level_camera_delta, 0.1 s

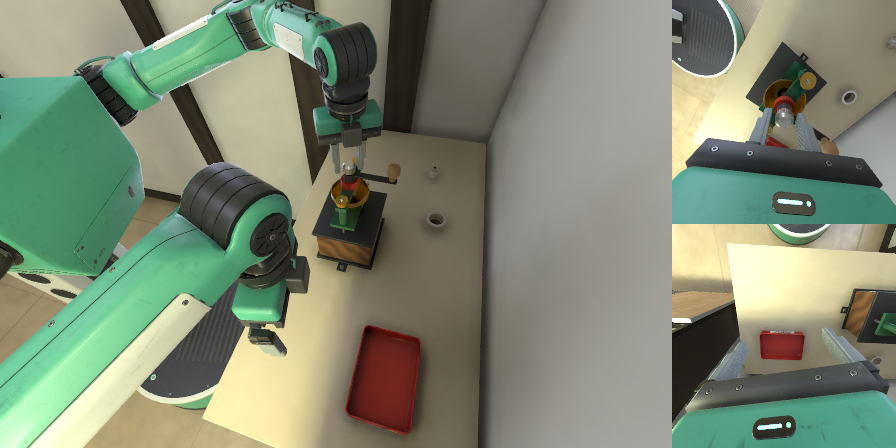R -98 407 166, 0 100 0, 7 0 100, 110. L -2 414 459, -1 100 0, 98 1 19, 36. Base. Camera 1474, -5 80 60, 100 6 0

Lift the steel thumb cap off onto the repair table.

R500500500500500500500 L500500500499560500500 B500500500
